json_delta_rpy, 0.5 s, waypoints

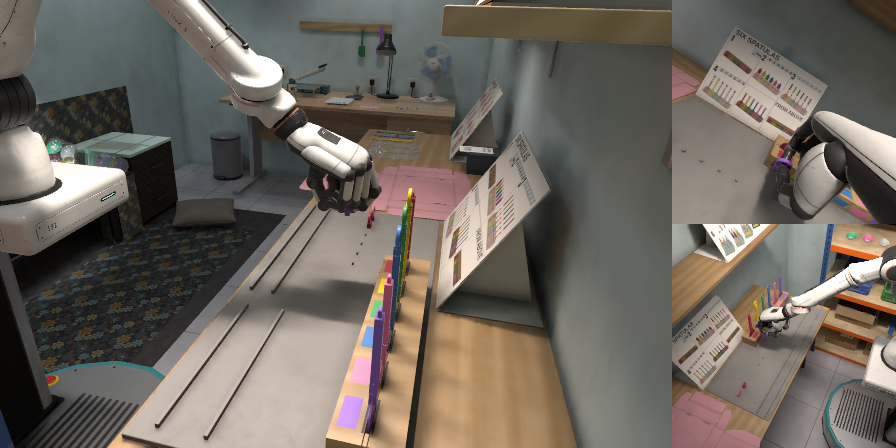R 715 110 955, 10 11 -99, 99 -3 10, 0, tips 25 53 154, 27 78 157, 9 64 89, -14 61 79, -31 60 72. Base. Camera 864 -710 1315, -19 89 -42, 98 22 3

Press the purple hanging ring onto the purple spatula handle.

{"arm": {"position": {"x": 21.2, "y": -183.8, "z": 59.0}, "rotation": {"roll": 10.2, "pitch": -8.1, "yaw": -0.9}, "thumb": {"thumb_x": 1.0, "thumb_y": 7.4, "thumb_z": -3.3}, "index": {"index_x": 1.2, "index_y": -7.9, "index_z": -4.4}, "middle": {"middle_x": 0.0, "middle_y": 0.0, "middle_z": -0.1}, "ring": {"ring_x": -0.2, "ring_y": 0.4, "ring_z": -0.4}, "little": {"little_x": 0.5, "little_y": 0.0, "little_z": 0.0}}, "base": {"forward": -0.1, "left": 0.1, "turn_left": 0.0}}
